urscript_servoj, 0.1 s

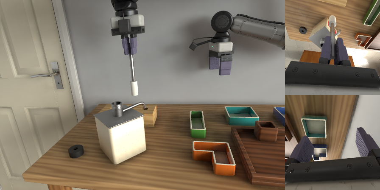R joints -2 13 -31 116 11 -108 -21, 321 -125 183, 0 0 -100, 83 -56 0, 94. L joints 52 48 -75 116 62 -88 18, 424 208 294, 0 0 -100, -73 -68 0, 11. Torso joints 727. Base. Camera -122 543 361, 78 -53 -33, -58 -81 -8
servoj([-0.0294, 0.2291, -0.5373, 2.0303, 0.1901, -1.8787, -0.3619]) # right
rq_move(0) # right
servoj([0.9040, 0.8325, -1.3028, 2.0173, 1.0736, -1.5381, 0.3073]) # left
rq_move(225) # left
set_torso([0.727])
set_base([0.000, 0.000, 0.0000])

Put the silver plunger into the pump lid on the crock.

servoj([-0.0293, 0.2288, -0.5382, 2.0299, 0.1889, -1.8791, -0.3615]) # right
servoj([0.8806, 0.9664, -1.2537, 2.1298, 1.1103, -1.5424, 0.4136]) # left
rq_move(255) # left
set_base([0.000, 0.000, -0.0001])
